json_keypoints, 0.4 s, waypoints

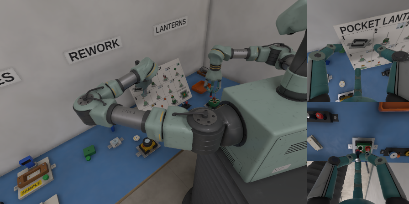R 508 -105 133, 0 0 -100, -7 -100 0, 9, tips 0 -12 146, 11 6 146, -11 7 146. L 551 328 245, 65 14 -74, 52 -80 30, 87, tips 0 52 147, 45 -25 147, -45 -26 147. Base. Camera -198 376 717, 77 -12 -63, -23 -97 -10
{"right": {"points": [508.2, -104.8, 253.4, 508.8, -90.9, 133.3, 506.7, -119.8, 133.4], "thumb": [0.0, -12.1, 146.0], "index": [10.8, 5.9, 145.9], "middle": [-11.2, 6.7, 146.1]}, "left": {"points": [472.7, 311.1, 334.5, 578.7, 285.5, 261.2, 523.3, 371.2, 229.2], "thumb": [0.0, 51.7, 146.7], "index": [44.6, -25.5, 146.5], "middle": [-44.6, -25.6, 146.6]}, "base": [0.0, 0.0, 0.000]}

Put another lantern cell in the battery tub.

{"right": {"points": [509.1, -114.1, 230.5, 508.8, -104.7, 110.4, 507.1, -124.6, 110.5], "thumb": [0.0, -3.2, 141.9], "index": [-1.0, -0.9, 139.1], "middle": [0.8, -1.1, 139.2]}, "left": {"points": [473.1, 311.2, 333.7, 579.3, 285.4, 260.5, 523.5, 371.5, 228.3], "thumb": [0.0, 51.8, 146.7], "index": [45.0, -25.6, 146.5], "middle": [-45.2, -25.5, 146.5]}, "base": [0.0, 0.0, -0.001]}
